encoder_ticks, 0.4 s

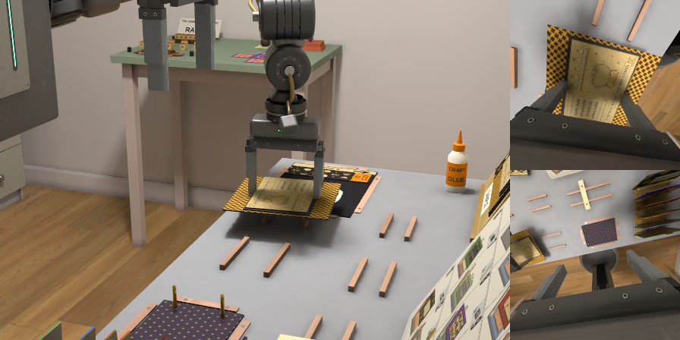R joints 152 -1 -134 104 -31 50 -162, 454 -48 334, 0 0 -100, 0 -100 0, 110. L joints 108 46 -125 117 -65 1 -105, 454 333 60, 0 0 -100, -99 -12 0, 99. Torso joints 689. Base. Camera 798 -776 493, -32 89 -33, 94 34 0
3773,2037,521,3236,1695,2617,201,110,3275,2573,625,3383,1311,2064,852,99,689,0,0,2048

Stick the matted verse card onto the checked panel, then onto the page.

3773,2038,521,3237,1695,2617,201,110,3284,2737,596,3296,1284,2064,549,94,689,0,0,2048
